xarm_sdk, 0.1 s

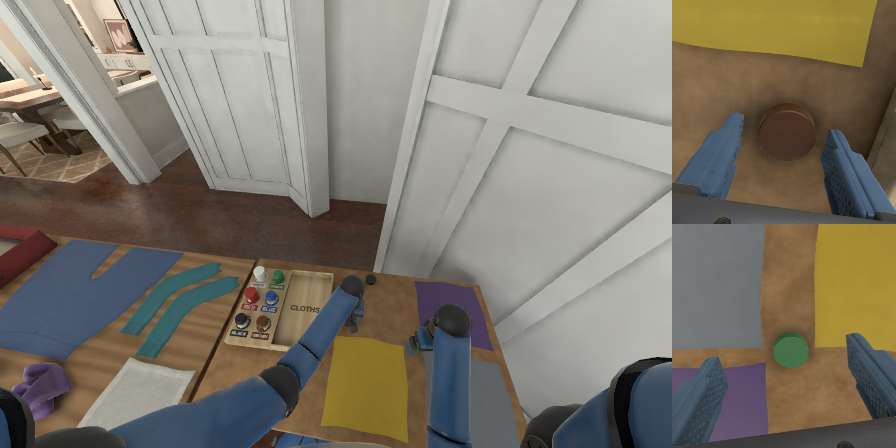R 337 -285 118, 0 0 -100, 0 100 0, 94. L 480 -64 27, -1 0 -100, 17 98 0, 62. Base. Camera 133 -2 874, 71 -3 -71, -4 -100 0
right.set_servo_cartesian([337.4, -285.2, 118.3, -180.0, 0.0, -180.0])
right.set_gripper_position(850)
left.set_servo_cartesian([480.1, -63.6, 27.2, 179.8, -0.4, 170.0])
left.set_gripper_position(563)
base.move(0.0, 0.0, 0.0)

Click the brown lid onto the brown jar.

right.set_servo_cartesian([337.0, -285.5, 118.1, -180.0, 0.0, -180.0])
left.set_servo_cartesian([480.5, -63.5, 15.5, 180.0, -0.1, 170.0])
base.move(0.0, 0.1, 0.0)
